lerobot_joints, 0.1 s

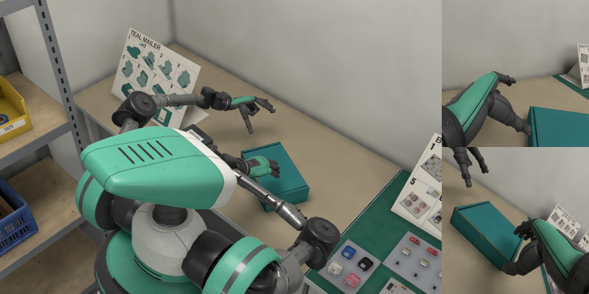R joints 74 10 -83 103 15 -107 93, 491 59 139, 27 -7 -96, 93 -26 28, 72, tips 15 3 124, 21 90 126, 4 90 125, -12 91 121, -27 91 109. L joints 103 38 -131 52 26 34 124, 711 212 156, 12 -72 -68, -96 10 -27, 96, tips 15 12 123, 23 -104 125, 6 -106 125, -10 -39 70, -21 -38 63. Torso joints 255. Base. Camera -379 -485 1269, 56 45 -70, 63 -77 0
{"right_j1.pos": 73.6, "right_j2.pos": 9.8, "right_j3.pos": -82.8, "right_j4.pos": 103.3, "right_j5.pos": 14.8, "right_j6.pos": -107.5, "right_j7.pos": 93.5, "right_grip.pos": 75, "right_thumb_x.pos": 14.9, "right_thumb_y.pos": 3.2, "right_thumb_z.pos": 124.2, "right_index_x.pos": 21.2, "right_index_y.pos": 90.3, "right_index_z.pos": 125.7, "right_middle_x.pos": 3.9, "right_middle_y.pos": 90.0, "right_middle_z.pos": 125.0, "right_ring_x.pos": -12.4, "right_ring_y.pos": 90.7, "right_ring_z.pos": 121.5, "right_little_x.pos": -27.2, "right_little_y.pos": 90.7, "right_little_z.pos": 108.7, "left_j1.pos": 102.5, "left_j2.pos": 37.6, "left_j3.pos": -131.3, "left_j4.pos": 52.5, "left_j5.pos": 26.5, "left_j6.pos": 33.9, "left_j7.pos": 124.4, "left_grip.pos": 100, "left_thumb_x.pos": 14.8, "left_thumb_y.pos": 12.3, "left_thumb_z.pos": 123.0, "left_index_x.pos": 23.4, "left_index_y.pos": -104.4, "left_index_z.pos": 124.8, "left_middle_x.pos": 6.3, "left_middle_y.pos": -106.2, "left_middle_z.pos": 125.2, "left_ring_x.pos": -10.0, "left_ring_y.pos": -39.4, "left_ring_z.pos": 70.5, "left_little_x.pos": -21.1, "left_little_y.pos": -38.3, "left_little_z.pos": 62.7, "t1.pos": 254.7, "forward.pos": 0.0, "left.pos": 0.0, "turn_left.pos": 0.0}

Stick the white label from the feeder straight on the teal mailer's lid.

{"right_j1.pos": 73.7, "right_j2.pos": 10.8, "right_j3.pos": -82.5, "right_j4.pos": 103.8, "right_j5.pos": 15.3, "right_j6.pos": -106.1, "right_j7.pos": 92.5, "right_grip.pos": 62, "right_thumb_x.pos": 14.9, "right_thumb_y.pos": 12.2, "right_thumb_z.pos": 124.2, "right_index_x.pos": 21.2, "right_index_y.pos": 83.3, "right_index_z.pos": 125.7, "right_middle_x.pos": 3.9, "right_middle_y.pos": 81.5, "right_middle_z.pos": 125.0, "right_ring_x.pos": -12.4, "right_ring_y.pos": 82.2, "right_ring_z.pos": 121.5, "right_little_x.pos": -27.2, "right_little_y.pos": 82.7, "right_little_z.pos": 109.7, "left_j1.pos": 103.3, "left_j2.pos": 40.8, "left_j3.pos": -130.1, "left_j4.pos": 57.2, "left_j5.pos": 25.6, "left_j6.pos": 31.0, "left_j7.pos": 122.1, "left_grip.pos": 91, "left_thumb_x.pos": 14.8, "left_thumb_y.pos": 1.3, "left_thumb_z.pos": 124.0, "left_index_x.pos": 23.4, "left_index_y.pos": -97.0, "left_index_z.pos": 124.7, "left_middle_x.pos": 6.3, "left_middle_y.pos": -97.2, "left_middle_z.pos": 125.2, "left_ring_x.pos": -9.9, "left_ring_y.pos": -40.3, "left_ring_z.pos": 66.0, "left_little_x.pos": -21.4, "left_little_y.pos": -38.9, "left_little_z.pos": 59.5, "t1.pos": 254.8, "forward.pos": -0.1, "left.pos": -0.1, "turn_left.pos": 0.0}
